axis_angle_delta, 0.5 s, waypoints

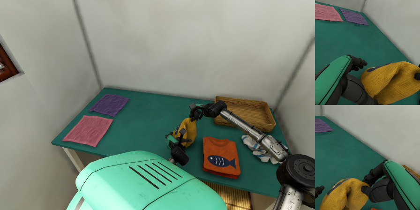R 632 -11 1028, 0 29 -96, 95 31 9, 0, tips 17 41 123, 22 57 127, 5 55 127, -13 47 122, -27 49 110. L 553 38 949, 78 -34 -52, -30 -94 17, 96, tips 15 12 123, 21 -106 124, 4 -106 125, -13 -106 122, -28 -104 102. Base. Camera -32 -42 1651, 74 26 -62, 30 -95 -4

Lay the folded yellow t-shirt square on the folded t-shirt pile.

right position: 0.0 -0.1 0.1; thumb: 0.4 3.9 -2.3; index: -0.3 -2.7 -1.3; middle: -0.1 -1.5 -0.8; ring: 0.0 0.0 0.0; little: 0.0 0.0 0.0
left position: 1.6 -0.7 -0.9; rotation: -0.08 -0.82 -0.57 0.1; thumb: 0.0 0.0 0.0; index: 0.0 0.1 0.0; middle: 0.0 0.0 0.0; ring: 0.0 0.0 0.0; little: 0.0 0.0 0.0
base: 0.0 0.1 0.0
